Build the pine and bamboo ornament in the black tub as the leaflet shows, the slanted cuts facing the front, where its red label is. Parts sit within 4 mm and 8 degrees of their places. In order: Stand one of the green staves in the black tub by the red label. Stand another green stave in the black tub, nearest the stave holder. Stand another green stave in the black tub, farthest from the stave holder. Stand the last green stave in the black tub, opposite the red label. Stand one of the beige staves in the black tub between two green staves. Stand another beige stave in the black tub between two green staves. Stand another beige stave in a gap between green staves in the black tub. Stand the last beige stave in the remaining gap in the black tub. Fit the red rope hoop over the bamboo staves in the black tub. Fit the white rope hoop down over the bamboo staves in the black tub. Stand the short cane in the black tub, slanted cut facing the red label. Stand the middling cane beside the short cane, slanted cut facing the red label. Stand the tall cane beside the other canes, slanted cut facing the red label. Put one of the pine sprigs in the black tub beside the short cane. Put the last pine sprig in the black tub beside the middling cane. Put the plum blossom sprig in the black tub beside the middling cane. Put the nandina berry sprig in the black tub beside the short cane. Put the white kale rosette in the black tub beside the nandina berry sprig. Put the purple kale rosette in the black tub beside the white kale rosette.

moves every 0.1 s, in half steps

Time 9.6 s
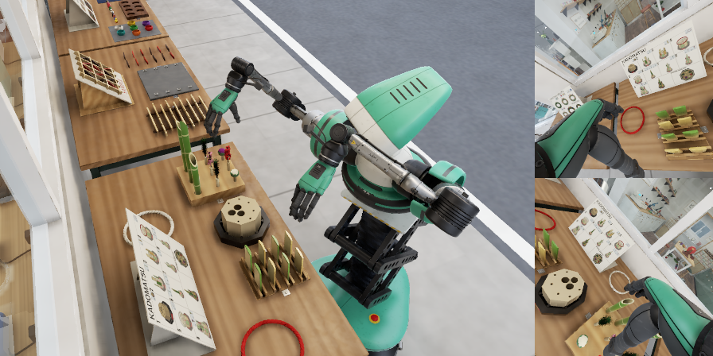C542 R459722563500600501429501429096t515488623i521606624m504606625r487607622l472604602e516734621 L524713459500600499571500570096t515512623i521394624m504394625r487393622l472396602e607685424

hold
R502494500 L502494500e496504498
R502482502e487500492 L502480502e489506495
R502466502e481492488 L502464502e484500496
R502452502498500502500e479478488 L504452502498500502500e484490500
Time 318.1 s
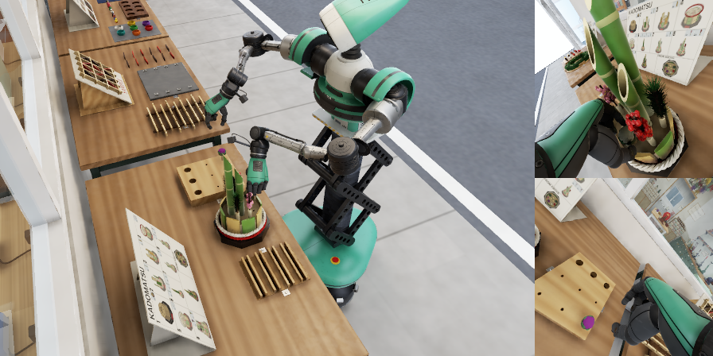C542 R445751606497599510409501458022t515521625i515572625m506543574r490540566l479539560e482704697 L480771528482598498493501600025t515480624i515425626m507457574r490460566l479461559e556710508

R519518474480530500500e502564478
R516518482480534500500e508564483
R511516489480536498500e514560487
R508514499480536498500e519558490
R505516509482536498500e525556495
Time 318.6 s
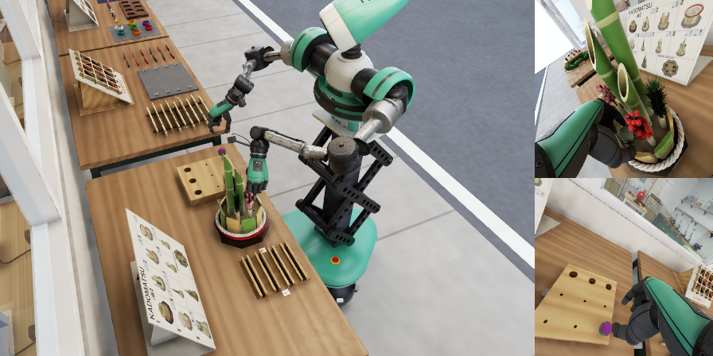C542 R449755602499600493401498488022t515521625i515572625m506543574r490540566l479539560e485720693 L480771528482598498493501600025t515480624i515425626m507457574r490460566l479461559e556710508

R502516514484536498500e527550497
R500514518486534498500e528542499
R500514520488530499500e526536501
R500512520490526499500e524530501
R500510516492520499500e518524500
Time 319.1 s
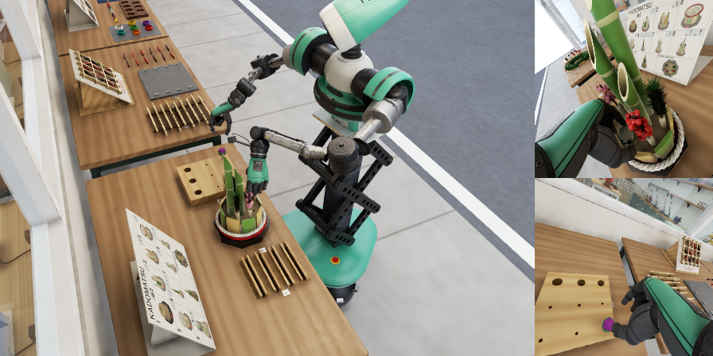C542 R448759606496598481401499515022t515521625i515572625m506543574r490540566l479539560e492731693 L480771528482598498493501600025t515480624i515425626m507457574r490460566l479461559e556710508

R498506514496516500500e514516500
R499504508498510500500e508510499
R500500504e502504498
hold
hold
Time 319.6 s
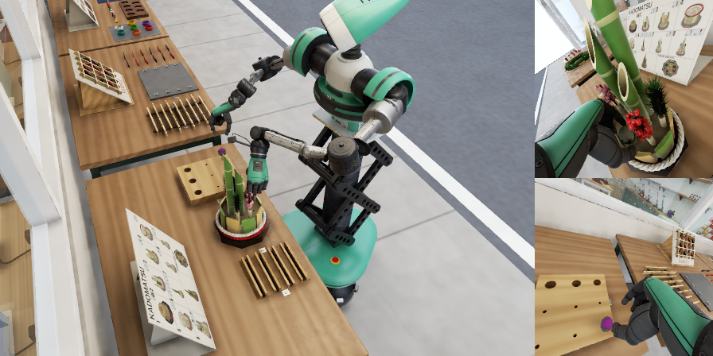C542 R448760608496598480402500521022t515521625i515572625m506543574r490540566l479539560e494733693 L480771528482598498493501600025t515480624i515425626m507457574r490460566l479461559e556710508

hold
R500504500t500498500i500502500 L500478500
R500510500t500494500i500506500 L504458500500504498500
R502516500 L525456497500518498500e525472473
R502520498500498500500 L550476490498536496500e556470452
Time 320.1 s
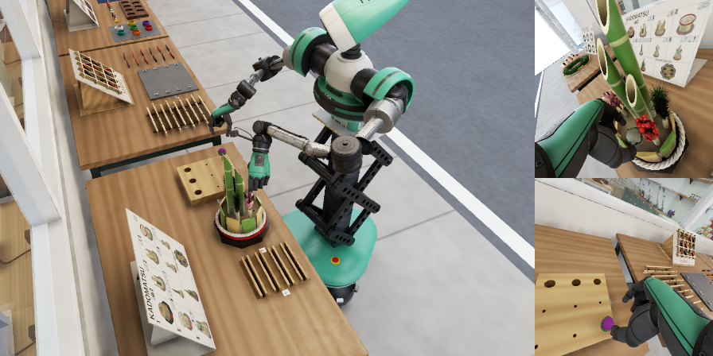C542 R448762608496598480402500521030t515516625i515578625m506544574r490540566l479539560e494733693 L483764528482598499501501600025t515480624i515425626m507457574r490460566l479461559e558707505

R502522498 L568504469499558494500
R502526498 L576528450497574492500
R502528498 L569534427495580491500
R502528498 L555528410495580493500e646474454
R500526500 L544522396495578493500e638470471
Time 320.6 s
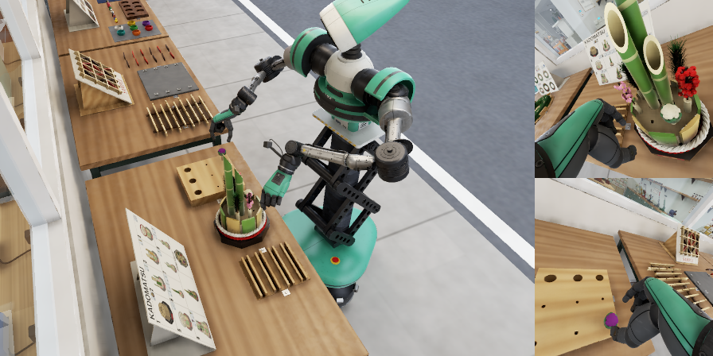C542 R449768607496598480402500520031t515515625i515578625m506544574r490540566l479539560e496734694 L498769514490599504556502583025t515480624i515425626m507457574r490460566l479461559e588701490

R500524500 L538518392493578495500e624472486
R500520500 L535516389493578495500
R500518500 L535518391493574495500
R498512500 L529514401494564497500e540480503
R500508500 L524510414494556497500
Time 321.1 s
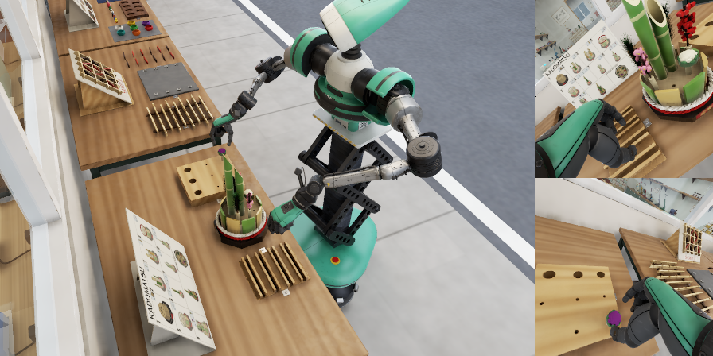C542 R449773607496598480402500520031t515515625i515578625m506544574r490540566l479539560e497736694 L508775486499600502597501526025t515480624i515425626m507457574r490460566l479461559e611695489

R500506502 L516504433496544500500
R500508502 L513506453496530500500
L507504475498518502500
R500502500 L503500488
hold
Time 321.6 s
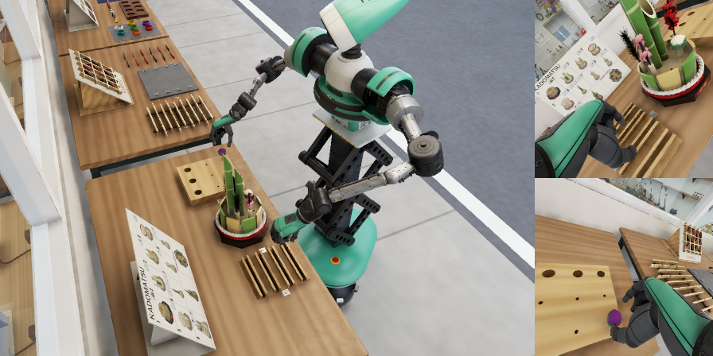C542 R448775607496598480402500520031t515515625i515578625m506544574r490540566l479539560e498736694 L511776477499600500600501506025t515480624i515425626m507457574r490460566l479461559e612695489

hold
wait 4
R502512500500498500500
R502526500
R500536500
R500536500
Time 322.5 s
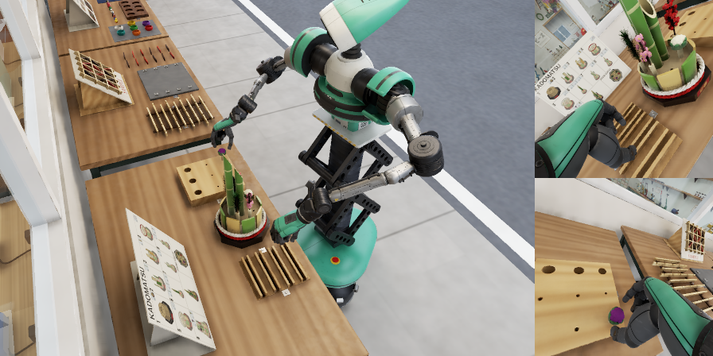C542 R449779607496598480402500519031t515515625i515578625m506544574r490540566l479539560e499737695 L511776477499600500600501506025t515480624i515425626m507457574r490460566l479461559e612695489

R500530500
R502522500
R500512500
hold
hold
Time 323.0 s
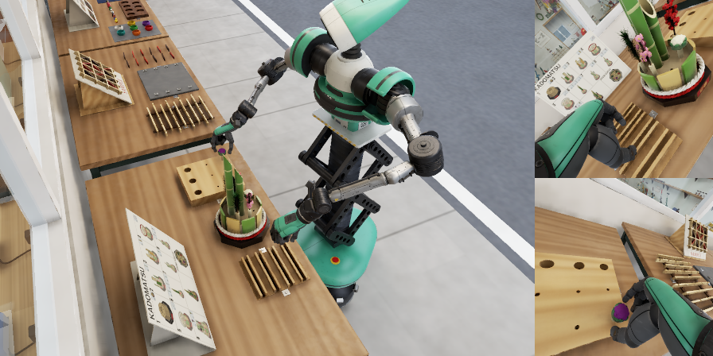C542 R449784607496598480402500519031t515515625i515578625m506544574r490540566l479539560e500738694 L511776477499600500600501506025t515480624i515425626m507457574r490460566l479461559e612695489

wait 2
Rt500505500i500497500
Rt500507500i500495500
Rt500507500
Rt500505500i500495500
Rt500504500i500495500
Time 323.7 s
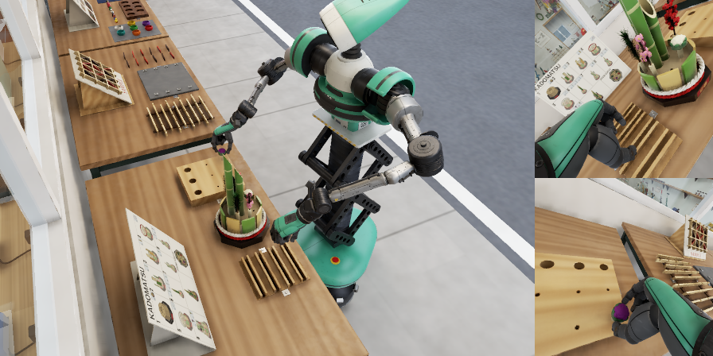C542 R449784607496598480402500519020t515523625i515573625m506544574r490540566l479539560e500738694 L511776477499600500600501506025t515480624i515425626m507457574r490460566l479461559e612695489

Rt500504500i500495500
Rt500503499i500498499
Rt500507498i501494499m500500498r500500498l500500498
Rt501511497i502489498m500500497r500500497l501500497
Rm500500497r500500497
Rt501511498i501488498m500500497r500500497l501501497
